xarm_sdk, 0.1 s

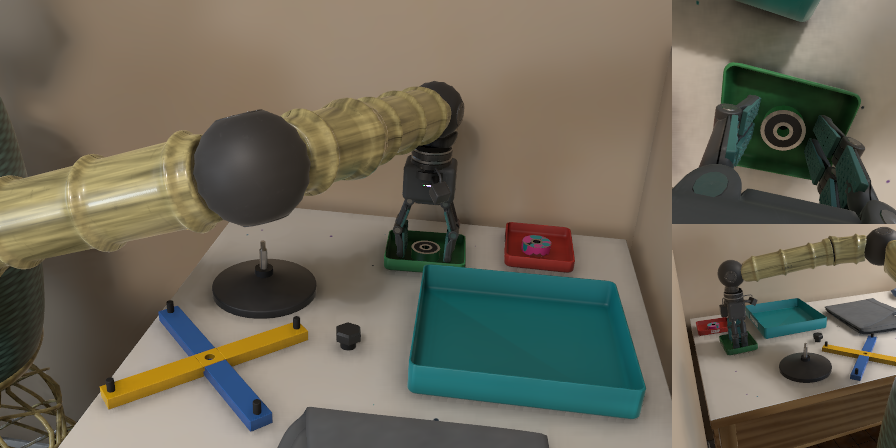R 818 -92 23, 0 0 -100, -92 39 0, 63. Base. Camera 442 -1164 614, 18 88 -44, 98 -20 1
arm.set_servo_cartesian([818.1, -91.9, 23.3, 179.9, -0.1, -113.1])
arm.set_gripper_position(480)
base.move(0.0, 0.0, 0.0)

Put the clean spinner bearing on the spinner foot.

arm.set_servo_cartesian([818.3, -92.2, 23.5, 179.9, 0.0, -113.1])
arm.set_gripper_position(221)
